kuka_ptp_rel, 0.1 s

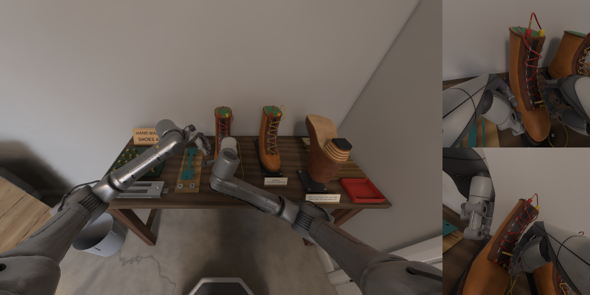R joints 37 16 -55 105 -24 -89 69, 663 -28 118, 49 -9 -87, 86 -9 49, 0, tips 19 45 123, 19 59 125, 7 48 73, -11 45 65. L joints 41 36 -38 108 52 -66 69, 663 58 119, -18 -60 -78, -98 8 17, 5, tips 17 -35 122, 19 -66 124, 7 -46 80, -11 -43 71. Torso joints 671. Base. Head 0 42. Camera 139 1 616, 74 0 -67, 0 -100 0

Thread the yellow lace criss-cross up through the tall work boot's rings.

R: PTP_REL {A1 0.15, A2 -0.19, A3 0.61, A4 -0.42, A5 1.20, A6 0.18, A7 -0.19}
L: PTP_REL {A1 -0.45, A2 -0.15, A3 -0.13, A4 0.29, A5 -1.22, A6 0.66, A7 -0.09}
